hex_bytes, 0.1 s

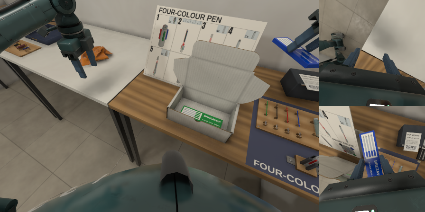R 392 187 382, -2 90 43, 100 0 5, 45. L -262 305 454, 0 100 -1, 18 1 98, 68. Base. Camera 1199, 0 75 66, 100 0 0

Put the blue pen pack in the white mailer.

7F870274C85B7F873B9CD800800800800800800623800800800
